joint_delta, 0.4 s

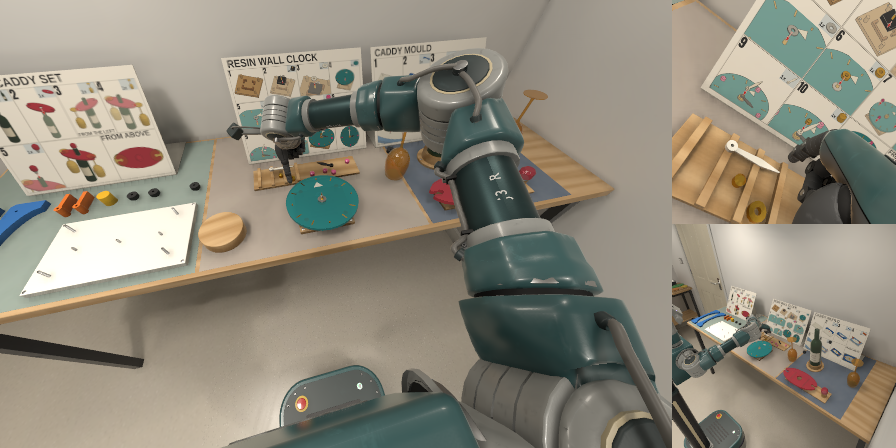R joints 104 17 -116 77 -110 59 -103, 687 -13 61, 0 -1 -100, 99 -11 0, 71, tips 15 -11 123, 15 105 124, 7 44 75, -10 40 66, -22 39 60. Torso joints 580. Base. Head -14 53. Camera 127 -20 493, 58 -14 -80, -24 -97 0

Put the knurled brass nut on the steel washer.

R485493493492487499525479t500515500i500482498m500500500r500500500l501500499 B500500500 E501500
